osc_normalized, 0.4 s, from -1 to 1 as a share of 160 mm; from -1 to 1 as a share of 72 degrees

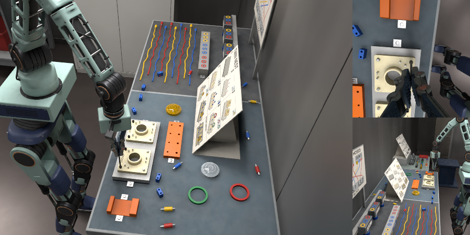R 361 -200 142, -1 0 -100, -94 -33 1, 4. Base. Camera 589 -889 1001, -4 71 -70, 99 9 4

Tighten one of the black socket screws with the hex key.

[0.002, 0.003, 0.000, 0.001, -0.001, 0.095, 1.00, 0.000, 0.000, 0.000]
